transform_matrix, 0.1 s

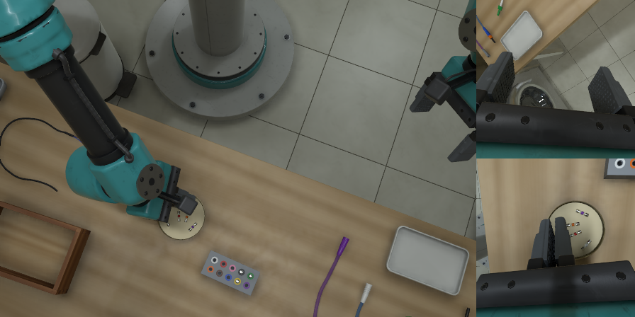R 668 -38 61, 11 57 -82, 98 -21 -1, 4. L 576 371 223, 49 -28 -83, -85 -34 -39, 94. Camera 785 54 947, -22 1 -98, 0 100 1
right matrix: 0.173 0.978 0.113 0.668 0.797 -0.206 0.568 -0.038 0.579 -0.009 -0.815 0.061; gripper: 0.004
left matrix: 0.175 -0.854 0.490 0.576 -0.898 -0.342 -0.277 0.371 0.404 -0.391 -0.827 0.223; gripper: 0.094

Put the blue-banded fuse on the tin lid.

right matrix: 0.186 0.978 0.091 0.664 0.869 -0.207 0.449 -0.034 0.458 -0.005 -0.889 0.050; gripper: 0.006
